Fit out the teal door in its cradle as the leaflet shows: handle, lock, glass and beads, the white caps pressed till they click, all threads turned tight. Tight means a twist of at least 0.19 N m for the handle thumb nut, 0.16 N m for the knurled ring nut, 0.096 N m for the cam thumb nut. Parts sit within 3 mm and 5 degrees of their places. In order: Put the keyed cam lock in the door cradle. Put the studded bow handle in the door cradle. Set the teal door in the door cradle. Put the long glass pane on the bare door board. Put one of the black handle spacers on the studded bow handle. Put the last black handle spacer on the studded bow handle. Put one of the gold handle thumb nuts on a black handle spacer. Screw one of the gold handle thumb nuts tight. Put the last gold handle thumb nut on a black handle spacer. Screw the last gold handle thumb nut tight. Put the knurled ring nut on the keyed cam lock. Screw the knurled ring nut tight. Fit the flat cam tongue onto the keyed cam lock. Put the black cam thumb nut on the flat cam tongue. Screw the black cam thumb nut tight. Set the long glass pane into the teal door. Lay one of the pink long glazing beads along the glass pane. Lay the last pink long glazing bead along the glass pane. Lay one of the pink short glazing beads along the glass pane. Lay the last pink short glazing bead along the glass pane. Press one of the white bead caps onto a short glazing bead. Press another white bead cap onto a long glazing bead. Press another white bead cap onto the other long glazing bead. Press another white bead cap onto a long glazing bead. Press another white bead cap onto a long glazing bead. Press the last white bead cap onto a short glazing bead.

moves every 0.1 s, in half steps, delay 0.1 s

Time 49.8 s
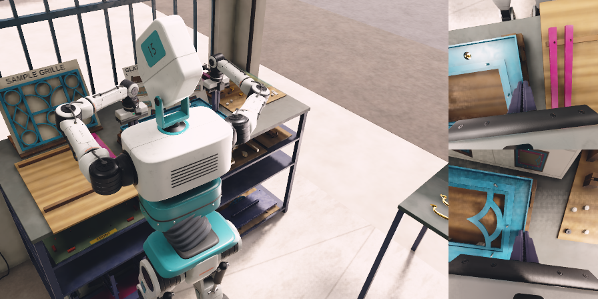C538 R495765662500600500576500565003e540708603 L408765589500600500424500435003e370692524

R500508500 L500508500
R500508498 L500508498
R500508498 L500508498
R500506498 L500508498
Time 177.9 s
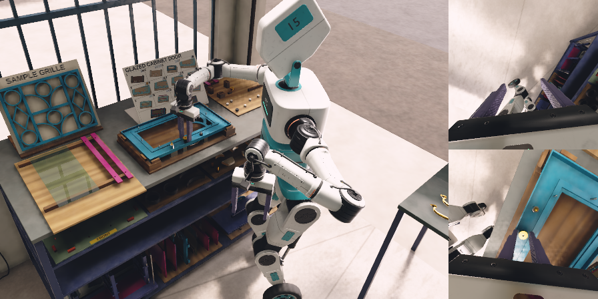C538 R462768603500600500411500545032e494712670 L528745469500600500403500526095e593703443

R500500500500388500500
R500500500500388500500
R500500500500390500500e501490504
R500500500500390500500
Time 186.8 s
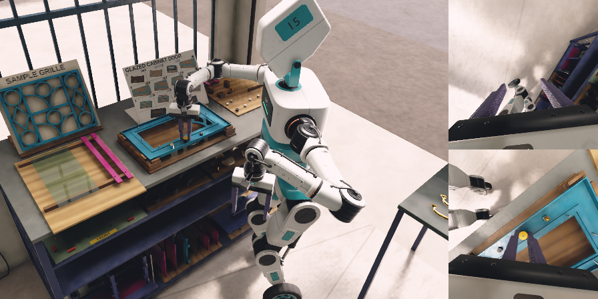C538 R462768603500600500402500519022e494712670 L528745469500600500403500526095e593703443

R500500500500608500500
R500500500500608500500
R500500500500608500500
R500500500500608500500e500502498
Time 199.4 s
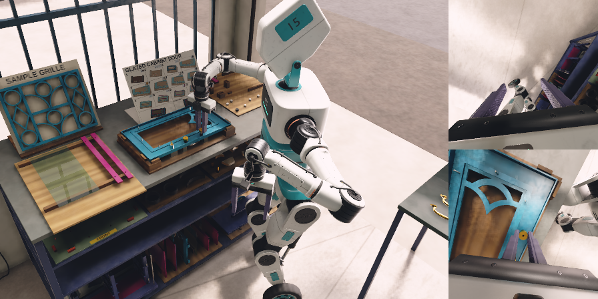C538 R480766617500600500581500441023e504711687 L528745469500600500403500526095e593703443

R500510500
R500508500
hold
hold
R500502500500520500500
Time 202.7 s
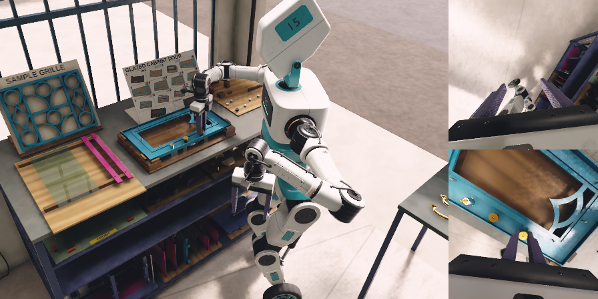C538 R479767617500600500552500585022e505721685 L528745469500600500403500526095e593703443

R502502500500594500500
R502502500500594500500
R502502500500594500500
R502502500500578500500
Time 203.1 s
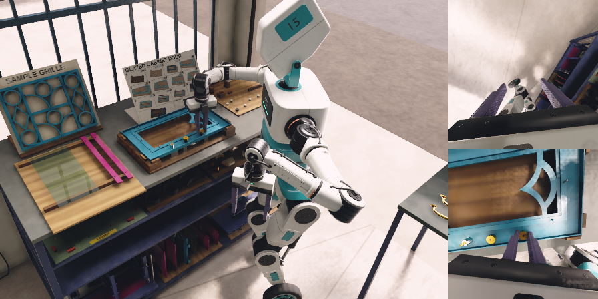C538 R480767617500600500595500531022e505723684 L528745469500600500403500526095e593703443

R500502500500542500500
hold
R500502500500502500500
hold
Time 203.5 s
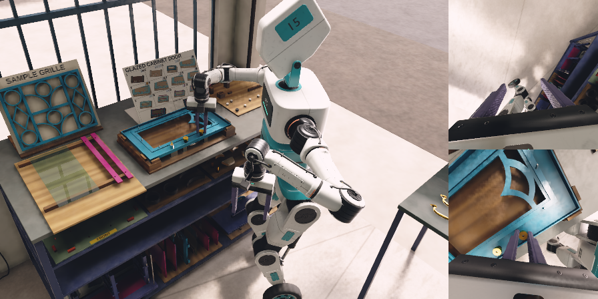C538 R480767617500600500600500495022e505724684 L528745469500600500403500526095e593703443

hold
R500502500500498500510
hold
hold
hold
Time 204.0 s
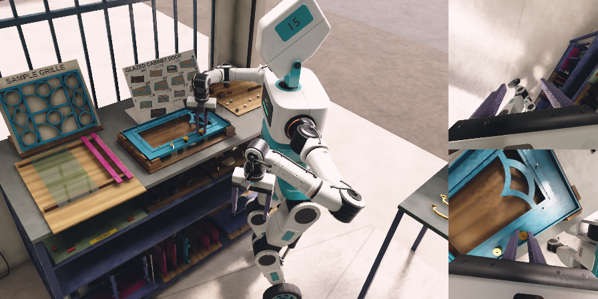C538 R480767617500600500600500495022e505724684 L528745469500600500403500526095e593703443

R500500498500482500500e499484506
R500500498500440500500e497452515
R500500500500406500500
R500500500500392498500e500478510
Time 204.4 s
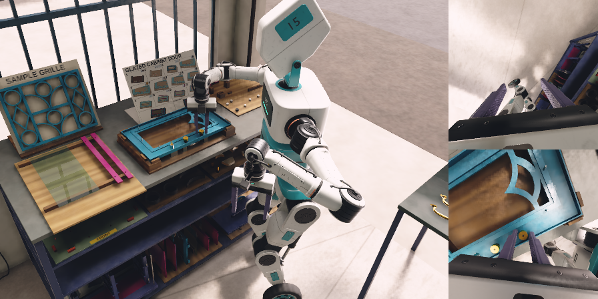C538 R480768617500600501599500515032e505720685 L528745469500600500403500526095e593703443

R500500500500390498500
R500498500500390500500
R500500500500390500500
R498500500500390498500
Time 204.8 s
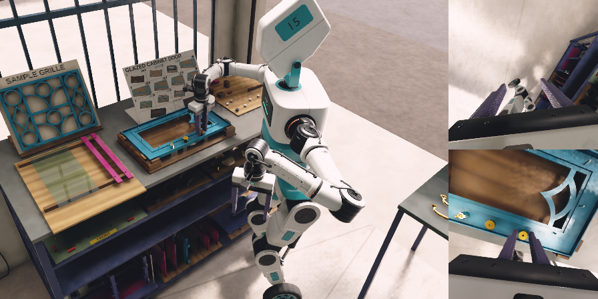C538 R480768617500600501556500583032e505717686 L528745469500600500403500526095e593703443

R498500500500390498500
R500500500500390500500
R502500500500390500500e501490506
R500500500500390500500
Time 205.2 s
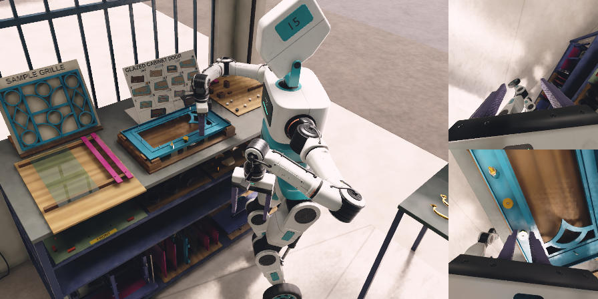C538 R480768617500600501477499597032e505716686 L528745469500600500403500526095e593703443

R500502500500390498500
R500500500500390498500
R500500500500390500500
R500500500500390500500
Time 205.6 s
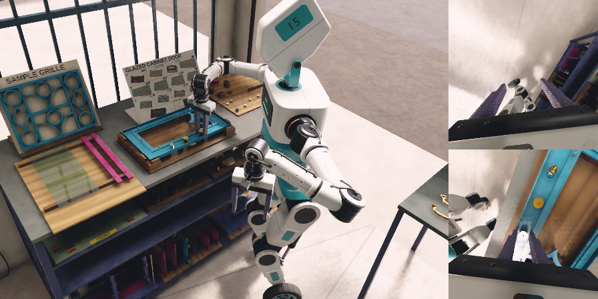C538 R480768617501600500412500548032e505715686 L528745469500600500403500526095e593703443

R500500500500390500500
R500500500500392500500e501492504
R500500500500392500500
R500500500500390498500
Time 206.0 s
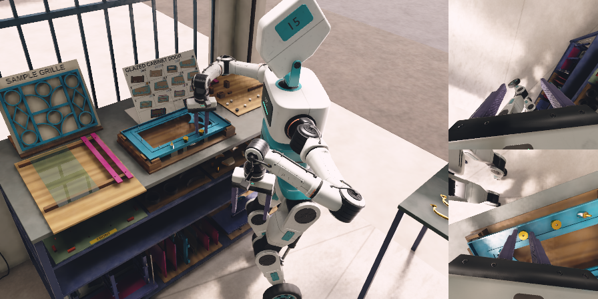C538 R480768617500600501405500468032e505714687 L528745469500600500403500526095e593703443

R500500500500390498500
R500500500498390500500
R500500500498390500500e500490502
R500500500500390500500
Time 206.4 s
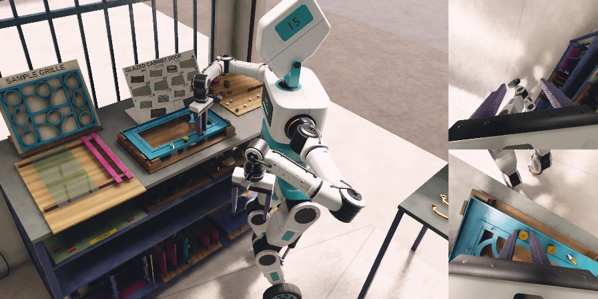C538 R480768617500600500460500409032e505713687 L528745469500600500403500526095e593703443

R500500500500390500500
R500500500500390500500
R500500500500390500486
R500502500500390498500
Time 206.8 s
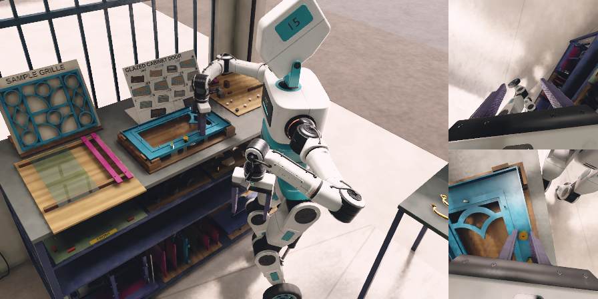C538 R480768617500600501540501409032e504712687 L528745469500600500403500526095e593703443

R500502500500408498500
R500500500500450500500
R500500500500502500500
R500500500500558500500e500494502
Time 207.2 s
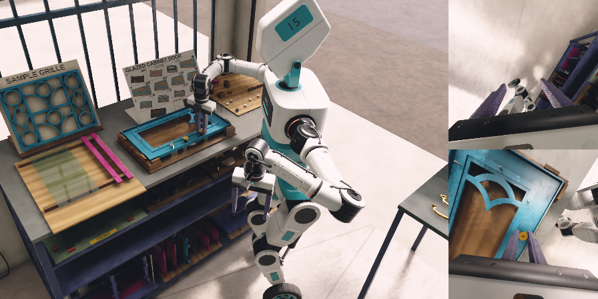C538 R480768617500600501587500450023e504712687 L528745469500600500403500526095e593703443

R500500500500596500495
R500500500500610502500
R500500500500610502500
R498500500500610502500
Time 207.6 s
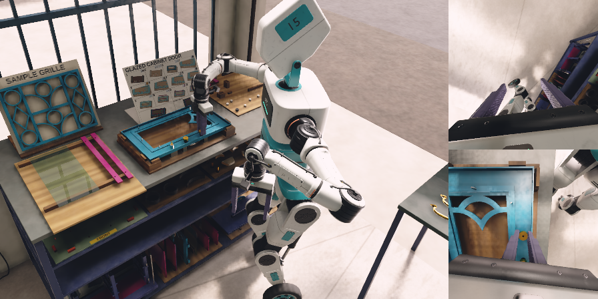C538 R480768617500600501543500410022e504712687 L528745469500600500403500526095e593703443

R498500500500610502500
R498500500500610502500
R498500502502612502500e500500502
R498500502502612500500
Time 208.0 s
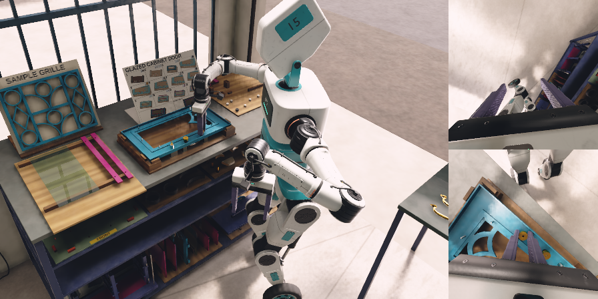C538 R480768617500600500462500407022e505713687 L528745469500600500403500526095e593703443

R498500502502610500500
R498500502502610502500
R500500502502610502500e497498496
R500500502502610500500
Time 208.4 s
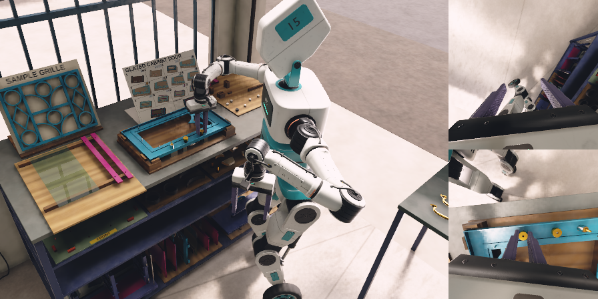C538 R480768617500600500406500466022e505714687 L528745469500600500403500526095e593703443

R500500502500610500500
R500500502500610500500
R500500502502610500500
R500500502502610500500
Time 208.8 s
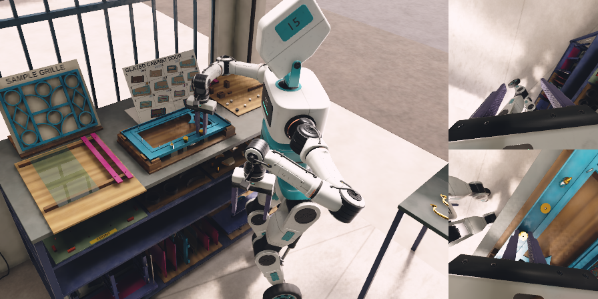C538 R480768617500600500411500546022e505715687 L528745469500600500403500526095e593703443

R502500502500610500500
R502500502500610500500e503498504
R502500502502610500500
R502500502502610500500
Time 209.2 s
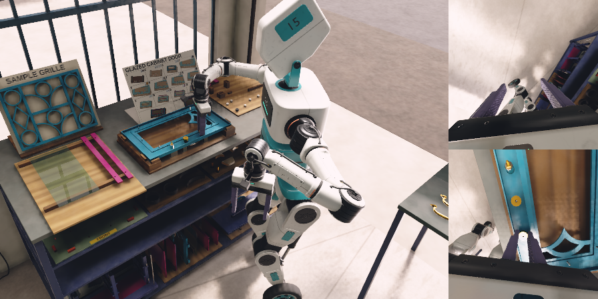C538 R479768617500600500475500597022e505716686 L528745469500600500403500526095e593703443

R502500502500610500500
R502498502500610500500
R502498500502610500500
R502498500502610500500
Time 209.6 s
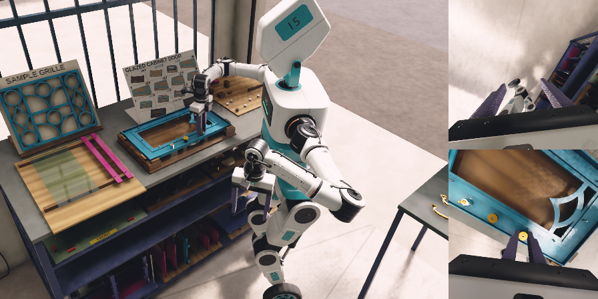C538 R480768617500600500554500584022e505717686 L528745469500600500403500526095e593703443

R502498500500610500510e500500500
R502498500500610502500
R500498500500594502500
R500498500500552500500
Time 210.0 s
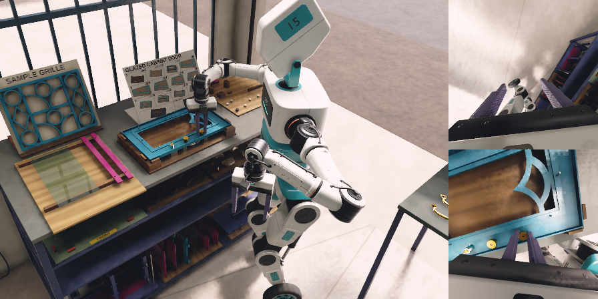C538 R480768617500600500599500516022e505718686 L528745469500600500403500526095e593703443

R500500500
hold
hold
hold
hold
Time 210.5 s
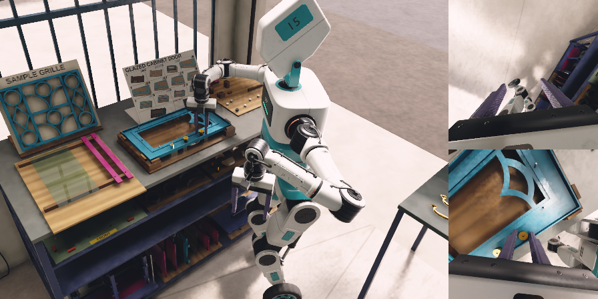C538 R480768617500600500600500493032e505718686 L528745469500600500403500526095e593703443

R500500500500454500500
R500500500500408500500
R500500500500390500500
R500500500500390500500e498488500
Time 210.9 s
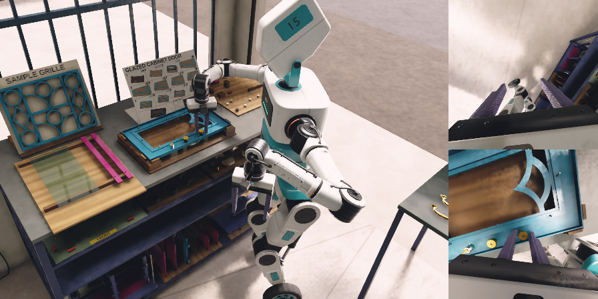C538 R480768617500600500593500537032e505718686 L528745469500600500403500526095e593703443

R500500500500390498500
R500500500500390498500
R500500500500390500500
R500498500500390500500
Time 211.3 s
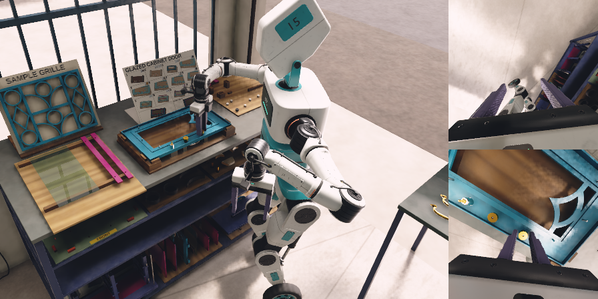C538 R480768617500600500535500594032e505717686 L528745469500600500403500526095e593703443

R500498500500390500500
R498500500500390500500
R500500500500388500500e498488500
R500500500500390500500
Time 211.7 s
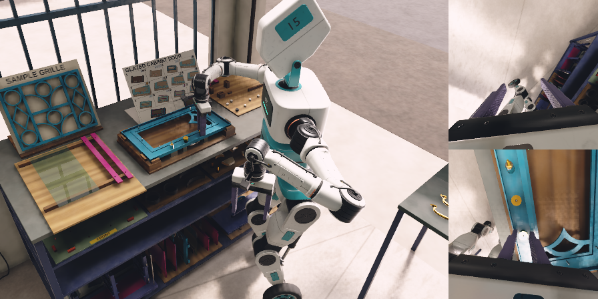C538 R480768617500600500455500589032e505716686 L528745469500600500403500526095e593703443

R500500500500390498500
R500500500500390498500
R500500500500390500500
R500500500500390500500
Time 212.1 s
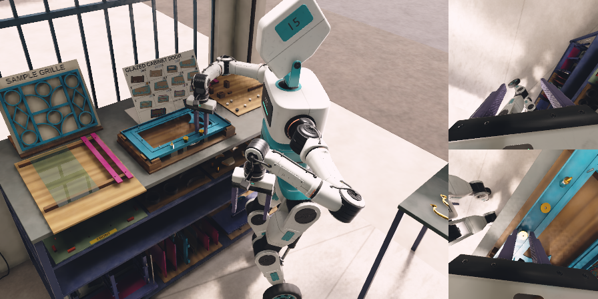C538 R480768617500600500404500526032e505714686 L528745469500600500403500526095e593703443

R500500500500390500500
R500500500500388500500e501490504
R500500500500388500500
R500500500500390500500
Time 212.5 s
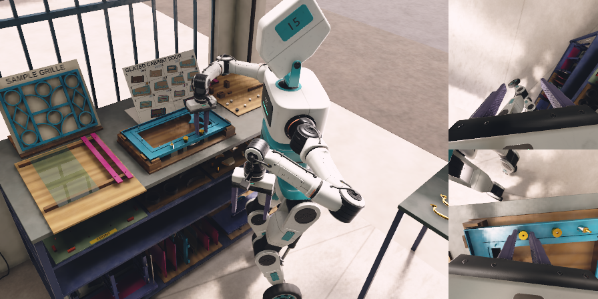C538 R480768617500600501416500446032e505713687 L528745469500600500403500526095e593703443

R500500500500390500500
R500500500500390500500
R500500500500390498500
R500500500500390498500
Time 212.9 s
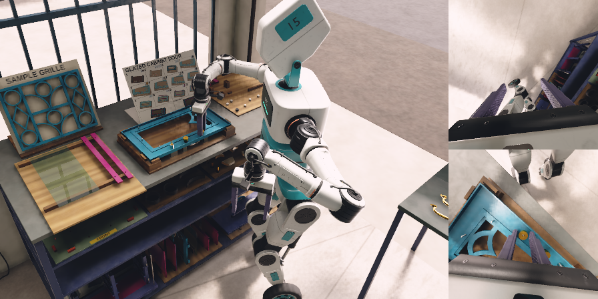C538 R480768617500600501484501401032e504713687 L528745469500600500403500526095e593703443

R500498500500390500500e501490504
R500498500498390500486
R500500500500390498500
R500500500500398498500
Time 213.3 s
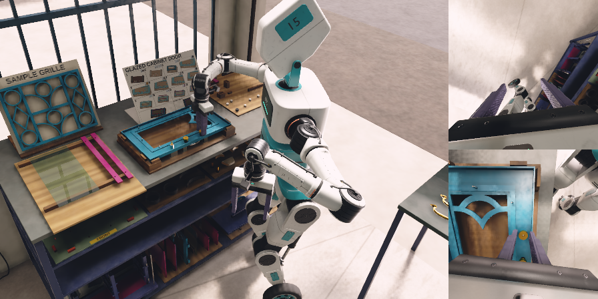C538 R480768617500600500562500421032e505712687 L528745469500600500403500526095e593703443

R500500500500436500500
R500500500500484500500
R500500500500542500500
R500500500500588502495
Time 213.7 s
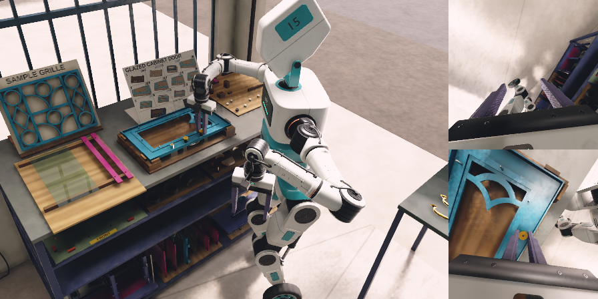C538 R480768617500600501584500446023e504712687 L528745469500600500403500526095e593703443

R500500500500608502500e500498500
R500500500500610502500
R500500500500610502500
R500500500500610502500
